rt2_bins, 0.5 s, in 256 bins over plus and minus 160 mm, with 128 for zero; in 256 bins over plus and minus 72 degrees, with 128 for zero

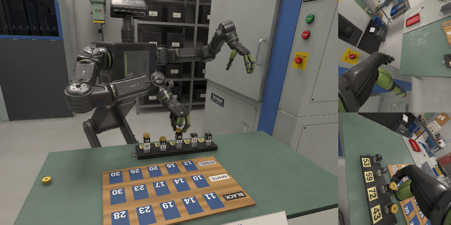R 467 -61 113, 1 1 -100, 96 29 1, 19, tips 15 28 124, 24 62 125, 6 62 125, -10 43 56, -22 42 51. L 501 330 336, 0 0 -100, -100 0 0, 96, tips 15 12 123, 21 -106 124, 4 -106 125, -13 -107 122, -28 -104 102. Base. Camera 994 -674 480, -65 68 -34, 71 70 3

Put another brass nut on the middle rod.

0 128 129 129 128 128 77 190 128 117 130 128 134 129 128 136 130 128 128 128 128 128 128 128 128 128 128 128 128 0 128 128 128 128 128 128 128 128 128 128 128 128 128 128 128 128 128 128
